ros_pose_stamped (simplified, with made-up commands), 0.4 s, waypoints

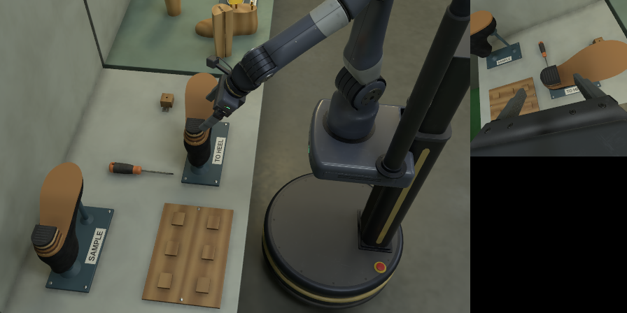R 472 175 1097, 58 0 -81, -1 -100 0, 98. Base. Camera 291 1036 2067, 7 -60 -80, -99 -13 0
pose: {position: {x: 0.4719, y: 0.1752, z: 1.0973}, orientation: {x: -0.952, y: 0.003, z: -0.307, w: 0.001}}
gripper: {position: 0.0985}
base: {forward: 0.0000, left: 0.0000, turn_left: 0.000}

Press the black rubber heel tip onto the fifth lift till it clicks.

pose: {position: {x: 0.4370, y: 0.1751, z: 1.1204}, orientation: {x: -0.952, y: 0.003, z: -0.305, w: 0.000}}
gripper: {position: 0.1001}
base: {forward: 0.0000, left: -0.0001, turn_left: 0.000}
